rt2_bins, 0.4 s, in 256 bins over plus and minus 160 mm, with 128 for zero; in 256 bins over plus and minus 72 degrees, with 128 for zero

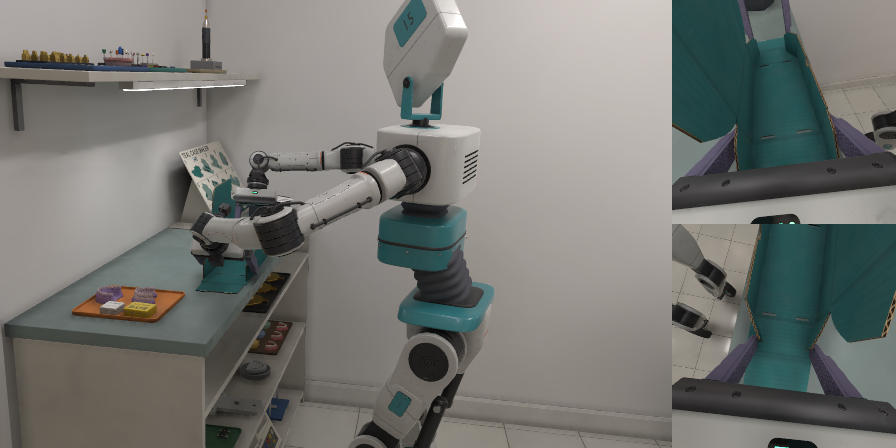R 604 -78 25, -13 40 -91, 95 31 0, 87. L 523 164 21, 22 -76 -61, -96 -28 -1, 120. Base. Camera -356 1538 547, 38 -90 -24, -92 -40 4

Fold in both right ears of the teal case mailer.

0 128 128 128 128 128 128 105 128 128 128 128 128 128 20 128 128 128
